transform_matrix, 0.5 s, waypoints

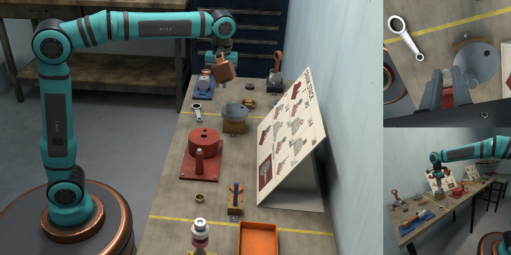R 674 41 163, 1 -1 -100, 96 -26 1, 15. Camera 423 -1263 853, 9 83 -55, 99 -11 -1
matrix: 0.264 0.964 0.012 0.674 0.964 -0.264 -0.011 0.041 -0.007 0.015 -1.000 0.163; gripper: 0.015

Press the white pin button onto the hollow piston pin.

matrix: 0.250 0.968 0.005 0.652 0.968 -0.250 -0.002 0.259 -0.001 0.005 -1.000 0.138; gripper: 0.007
